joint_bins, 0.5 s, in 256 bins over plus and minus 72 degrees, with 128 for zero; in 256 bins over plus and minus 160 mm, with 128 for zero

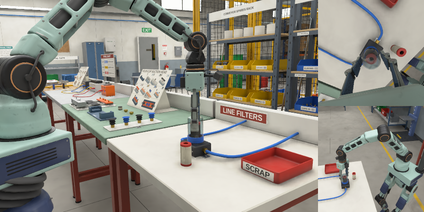R joints 4 41 -34 91 26 56 21, 506 -250 110, 0 0 -100, -92 -39 0, 67. Torso joints 391. Base. Camera -289 -665 339, 80 58 -18, 58 -81 -3

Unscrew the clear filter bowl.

113 136 105 128 148 134 217 124 128 128 128 128
